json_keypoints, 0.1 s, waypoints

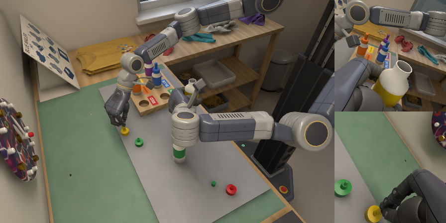R 706 -185 73, 1 0 -100, 87 50 1, 0, tips 14 42 124, 24 48 125, 6 51 125, -10 40 61, -21 40 55. L 481 -37 234, -82 -29 -50, -34 94 0, 18, tips 16 -27 124, 24 -59 125, 7 -62 124, -10 -43 56, -22 -42 51. Base. Camera 804 423 731, -31 -63 -71, -89 45 -1
{"right": {"points": [704.5, -184.9, 193.2, 697.2, -189.9, 73.1, 714.5, -179.9, 73.3], "thumb": [14.2, 42.0, 123.8], "index": [23.7, 48.3, 125.0], "middle": [6.2, 51.2, 124.5], "ring": [-9.7, 40.2, 60.9], "little": [-21.3, 39.7, 55.0]}, "left": {"points": [579.0, -1.4, 293.6, 474.5, -18.8, 234.0, 487.5, -54.6, 233.9], "thumb": [15.6, -27.5, 123.9], "index": [23.7, -58.9, 124.7], "middle": [6.9, -62.3, 124.5], "ring": [-9.7, -42.5, 56.1], "little": [-22.0, -41.6, 51.2]}, "base": [0.0, 0.0, 0.000]}

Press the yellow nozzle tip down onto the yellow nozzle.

{"right": {"points": [705.7, -182.4, 174.1, 697.0, -189.2, 54.2, 714.3, -179.2, 54.1], "thumb": [16.3, 53.2, 120.4], "index": [22.3, 45.1, 123.1], "middle": [6.1, 47.5, 123.2], "ring": [-9.8, 41.2, 59.5], "little": [-21.1, 40.7, 53.5]}, "left": {"points": [579.3, -0.6, 293.6, 477.9, -26.2, 233.8, 485.9, -47.6, 233.8], "thumb": [15.1, -36.5, 122.4], "index": [23.2, -54.6, 123.5], "middle": [6.2, -56.0, 121.7], "ring": [-9.9, -42.2, 56.1], "little": [-21.4, -41.1, 51.8]}, "base": [-0.2, 0.0, 0.000]}
